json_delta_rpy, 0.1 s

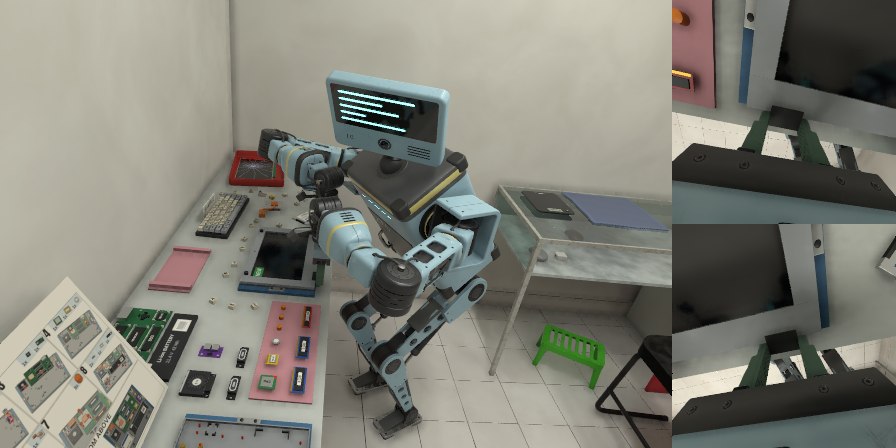R 311 -91 31, 0 0 -100, -47 -89 0, 39. L 407 95 29, 0 0 -100, -46 -89 0, 39. Base. Camera 862 983 742, -42 -77 -48, -89 44 9

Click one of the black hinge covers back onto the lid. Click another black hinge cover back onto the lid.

{"right": {"position": {"x": -0.1, "y": -0.1, "z": -3.4}, "grip": 0.27}, "left": {"position": {"x": 0.0, "y": 0.0, "z": -3.7}, "rotation": {"roll": -0.1, "pitch": 0.0, "yaw": -0.2}, "grip": 0.27}}
